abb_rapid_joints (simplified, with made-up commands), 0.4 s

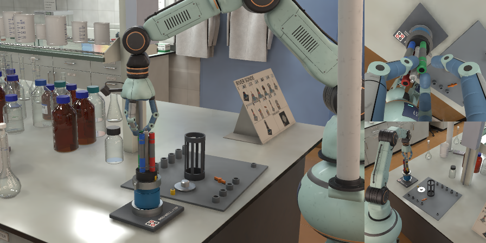R joints -32 33 79 -3 63 107, 490 301 1063, 0 0 -100, 28 -96 0, 22, tips 0 -19 147, 16 9 147, -17 9 147. Torso joints 313. Base. Camera -303 1311 1446, 52 -81 -27, -84 -54 1
MoveAbsJ [-31.7,33.3,79.3,-2.7,63.2,106.9], v10, fine, tool0;
g_MoveTo 22.4;
Set_thumb [0.0,-19.4,146.6];
Set_index [16.4,9.1,146.5];
Set_middle [-17.1,9.5,146.6];
Set_torso [313.4];
Set_base [0.0,0.0,0.0];

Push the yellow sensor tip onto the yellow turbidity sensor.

MoveAbsJ [-31.7,32.7,78.1,-2.7,65.1,106.7], v40, fine, tool0;
g_MoveTo 25.6;
Set_thumb [0.0,-21.1,146.7];
Set_index [17.8,10.3,146.7];
Set_middle [-18.1,10.4,146.6];
Set_base [-0.1,-0.2,0.0];
